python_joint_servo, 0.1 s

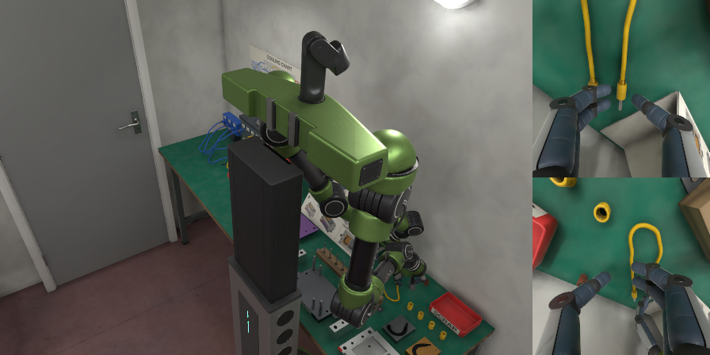R joints -18 -13 100 -33 -57 -102, 455 -130 892, 20 22 -96, -74 68 0, 29, tips 0 -24 145, 12 22 147, -12 22 146. L joints -30 26 48 -12 -113 -11, 492 20 866, 5 6 -100, -74 67 0, 28, tips 0 23 145, 12 -22 147, -12 -22 146. Torso joints 793. Base. Camera -586 -753 2150, 44 69 -57, 84 -54 -1
right.servo_j([-0.318, -0.229, 1.749, -0.572, -0.991, -1.782])
right.gripper.move(0.029)
right.move_thumb(0.000, -0.024, 0.145)
right.move_index(0.012, 0.022, 0.147)
right.move_middle(-0.012, 0.022, 0.146)
left.servo_j([-0.527, 0.461, 0.845, -0.218, -1.976, -0.198])
left.gripper.move(0.028)
left.move_thumb(0.000, 0.023, 0.145)
left.move_index(0.012, -0.022, 0.147)
left.move_middle(-0.012, -0.022, 0.146)
torso.move(0.793)
base.move(0.000, 0.000, 0.000)

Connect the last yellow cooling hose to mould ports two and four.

right.gripper.move(0.028)
right.move_thumb(0.000, -0.023, 0.145)
right.move_index(0.012, 0.022, 0.146)
left.servo_j([-0.525, 0.456, 0.851, -0.219, -1.976, -0.201])
left.move_index(0.012, -0.023, 0.147)
